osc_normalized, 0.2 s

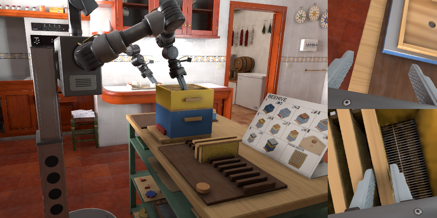R 583 -195 282, 42 -6 -91, -13 -99 0, 25. L 632 299 251, 61 -9 -79, -13 -99 1, 86. Base. Camera -128 -1323 470, 45 86 -23, 89 -46 1

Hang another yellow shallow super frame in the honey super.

[0.000, 0.000, 0.000, 0.000, 0.000, 0.000, 0.54, 0.000, 0.000, 0.000, 0.000, 0.000, 0.000, -0.57, 0.000, 0.000, 0.000]
